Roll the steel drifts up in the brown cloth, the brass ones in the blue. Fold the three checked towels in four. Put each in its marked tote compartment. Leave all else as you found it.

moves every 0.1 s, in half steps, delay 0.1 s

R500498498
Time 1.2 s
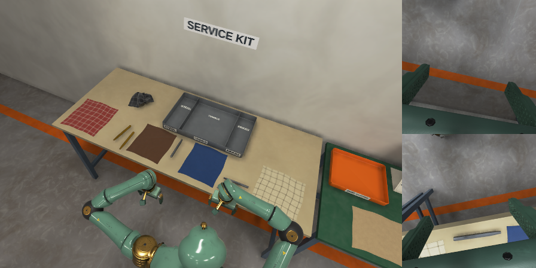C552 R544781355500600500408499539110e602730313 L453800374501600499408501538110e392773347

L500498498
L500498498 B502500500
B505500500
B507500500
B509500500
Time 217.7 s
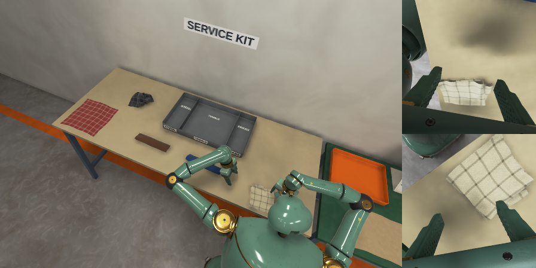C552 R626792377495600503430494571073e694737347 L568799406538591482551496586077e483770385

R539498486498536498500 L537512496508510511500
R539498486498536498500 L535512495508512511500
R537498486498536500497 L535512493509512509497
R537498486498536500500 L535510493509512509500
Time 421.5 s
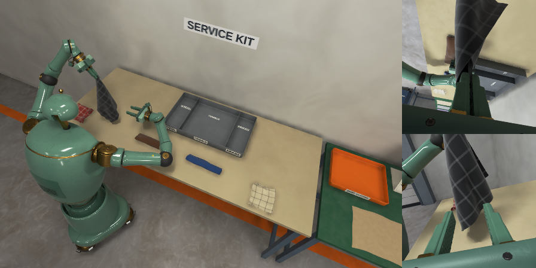C552 R400781518407504536536500593042e466787428 L359733534554582479536500593002e281741537

hold
hold
hold
hold
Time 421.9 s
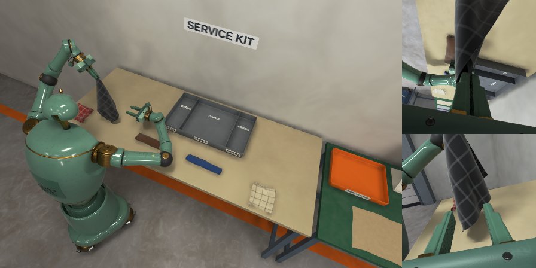C552 R400781518407504536536500593042e466787428 L359733534554582479536500593002e281741537

hold
hold
R498498502 L499498504493488503500
R495498503500504500500 L498498510489476504500
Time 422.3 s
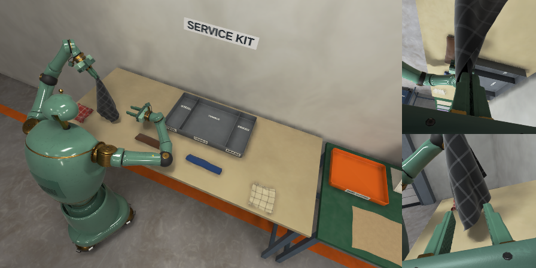C552 R400781518407504536536500593042e467787428 L359733534554582479535501594002e281741537

R495496505500506500500 L498498514487472506500
R495496505500506500500 L498500514487470506500
R495498505500506500500 L498498512487470506500
R495498503500506500500 L498498512487472506500
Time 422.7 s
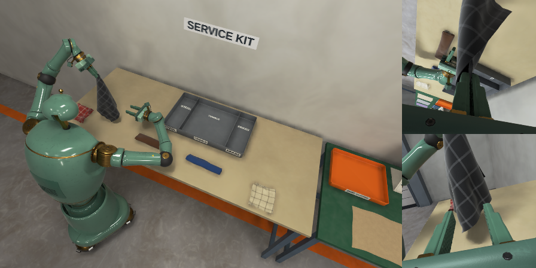C552 R399781520408504540540500592042e467787428 L359734537554583483514512598002e279739536

R495496503500504500500 L498498512487472506500
R495496505500504500500 L500498512487470506500
R493498505500506500500 L500500514487470504500
R493498503500506500500 L498500514485472504500
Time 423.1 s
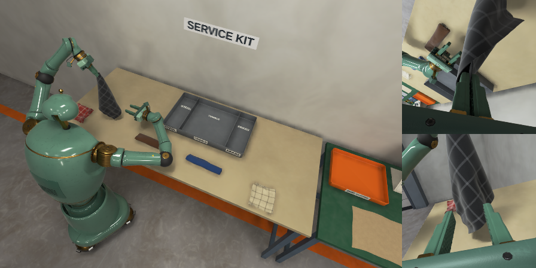C552 R398780521410504543543500590042e467787428 L359733540553584486491522597002e278737535

R495498503500506500500 L498498512485472504500
R495496505500506500500 L498498512487470504500
R495496503500506500500 L498498512487470504500
R495496503 L498498512488472502500
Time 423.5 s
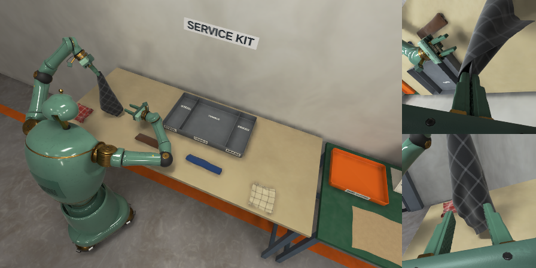C552 R397780522412504547547500588042e467787428 L359733543553584489470531590002e277735534

R495498505500504500500 L498498512488472502500
R495498505500506500500 L498498512487470504500
R495496503502506500500 L498498512485470504500
R495496503502506500500 L500498512486470502500
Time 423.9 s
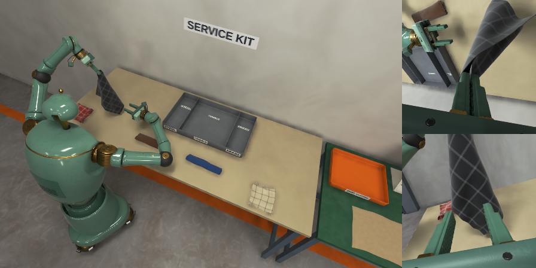C552 R396779523414504550550500586042e467787428 L358733546553584492450539578002e276733532

R495498505500506500500 L500500514488470502500
R495498505500506500500 L498500512488470502500
R495496503500506500500 L498498510488472502500
R493496503 L498498512488472502500
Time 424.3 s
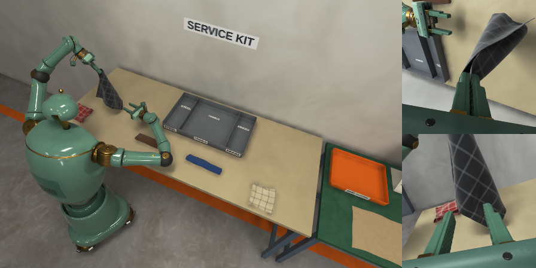C552 R395779525416503554554500584042e467787428 L358733549553585495434545560002e276731531

R495498505500504500500 L500498514488470500500e504498501
R495498505500506500500 L498498514486470500500e504502503
R495496505500506500500 L498498512486470500500e504502503
R495496503500506500500 L498500512488470500500
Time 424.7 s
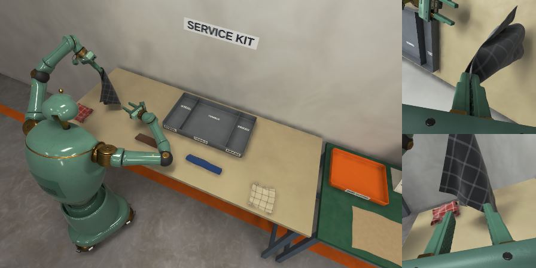C552 R394779526418503557557500582042e467786429 L358733552553585497422550539002e276730531

R495496503500506500500 L500500512488470500500
R495498503500506500500 L498498512486470500500e506504503
R495498505500506498500 L498498512486470500500
R495496505500506500500 L500500514488470500500
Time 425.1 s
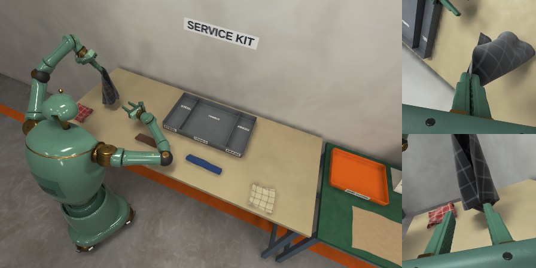C552 R393778527421503561561500579042e467785429 L358733555553585501416552515002e277731531

R493496503500504500500 L500498512488472500500
R495496503500504500500 L498498510488472500500
R495496505500506500500 L498498512488470498500e504502503
R495498505500506500500 L498498512486470496500e501504504
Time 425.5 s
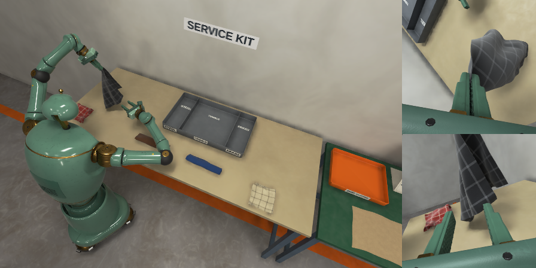C552 R392778528423503564564500577042e467784430 L358733558552585504415552491002e277729530

R495496503500506500500 L500500512486470498500e502502500
R495496503500506500500 L500498512488470498500e502498498
R495496503 L498498512488470498500e501494496
R495498505500504500500 L498498514486470496500e499492496
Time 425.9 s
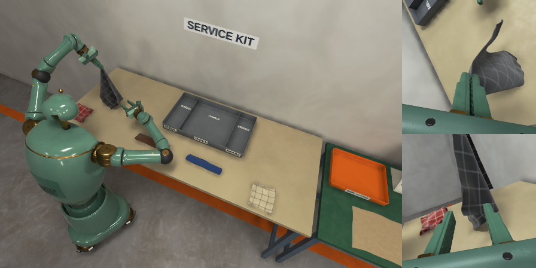C552 R391777529426503567567500574042e467783430 L358733561552585507421552467002e278730531

R495498505500506500500 L498498512486470496500
R493498503500506498500 L498498512488470498500
R493496503500506498500 L498498512488470498500
R495496503500506500500 L500498512486470496500
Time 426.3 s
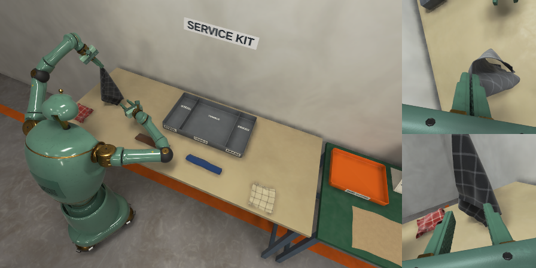C552 R390777531428504570570500572042e467780431 L358733564552585510432548445002e278728529

R497498506500506500500 L498498512487470494500
R495498505500506500500 L498498512487470494500
R495498503500504500500 L498498512489470494500
R495498503500504500500 L500498512488472496500
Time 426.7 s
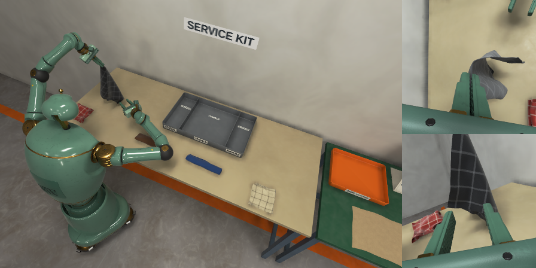C552 R389776532431503573573500569042e467776433 L358733567552584513448544426002e278727529

R495496505500506500500 L500498514486470496500
R495496503500506500500 L498498512488472496500
R498498502 L497498506492484497500
L500498500498494498500
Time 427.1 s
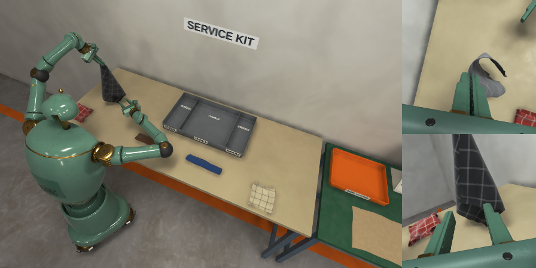C552 R388776533434503575575500566042e467771434 L358733570551584516466538414002e279726528

hold
hold
hold
hold
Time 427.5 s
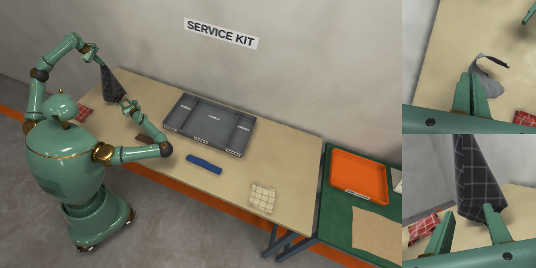C552 R388776533434503575575500566042e467771434 L358733570552584517467538413002e278726528

hold
hold
hold
hold
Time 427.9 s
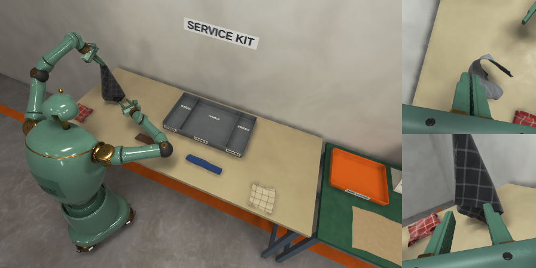C552 R388776533434503575575500566042e467771434 L358733570552584517467538414002e278726528

hold
hold
hold
hold
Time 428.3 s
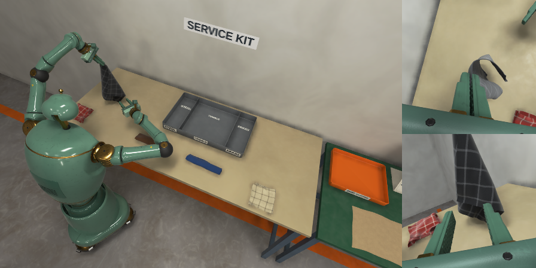C552 R388776533434503575575500566042e467771434 L358733570552584517467538414002e278726528

hold
hold
hold
hold
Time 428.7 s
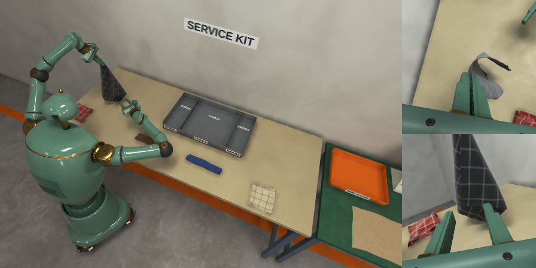C552 R388776533434503575575500566042e467771434 L358733570552584517467538414002e278726528

hold
hold
hold
hold
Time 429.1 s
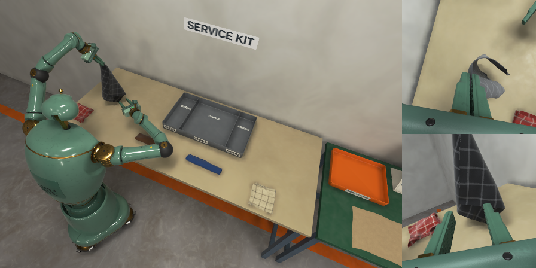C552 R388776533434503575575500566042e467771434 L358733570552584517467538414002e278726528

hold
hold
hold
hold
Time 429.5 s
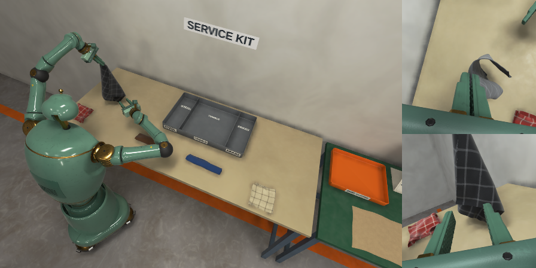C552 R388776533434503575575500566042e467771434 L358733570552584517467538414002e278726528

hold
hold
hold
hold
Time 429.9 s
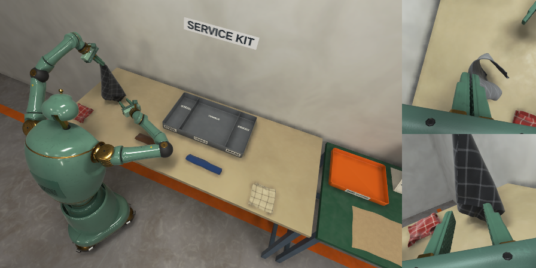C552 R388776533434503575575500566042e467771434 L358733570552584517467538414002e278726528

hold
hold
hold
hold
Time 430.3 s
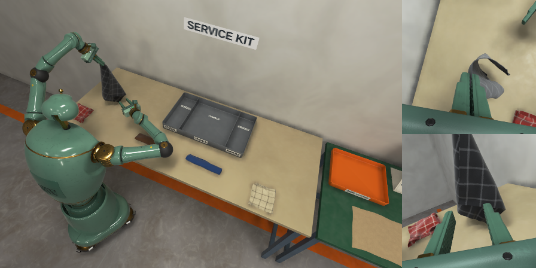C552 R388776533434503575575500566042e467771434 L358733570552584517467538414002e278726528

hold
hold
hold
hold
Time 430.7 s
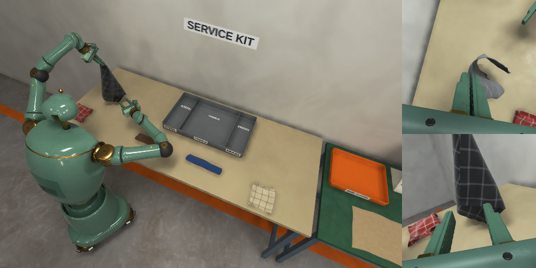C552 R388776533434503575575500566042e467771434 L358733570552584517467538414002e278726528

hold
hold
hold
hold
